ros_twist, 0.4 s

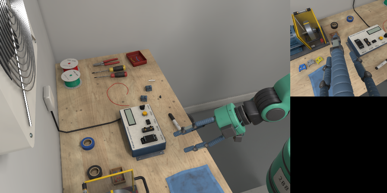R 565 -180 262, 76 -27 -59, 9 -86 50, 65. Camera 849 284 951, -22 -70 -68, -96 29 0

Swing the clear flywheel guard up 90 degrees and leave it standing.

twist: {linear: {x: 0.134, y: 0.116, z: -0.152}, angular: {x: 0.00, y: -0.49, z: 0.20}}
gripper: {position: 0.054}
